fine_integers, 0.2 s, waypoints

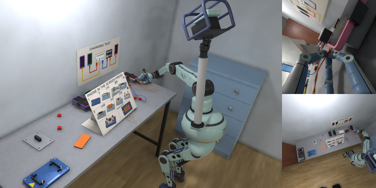R 593 -150 40, 35 93 -8, -4 -7 -100, 1, tips 0 -14 146, 5 3 144, -6 3 145. Base. Camera -390 1551 1072, 41 -75 -51, -84 -54 11
59316,-15038,3984,-16243,3097,-2672,143,0,-1386,14616,481,287,14440,-609,277,14457,0,0,0

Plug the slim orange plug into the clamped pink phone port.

59650,-15159,4007,-16239,3099,-2676,2048,0,1359,12762,-1400,-1412,12746,1506,-1515,12552,24,-1,0
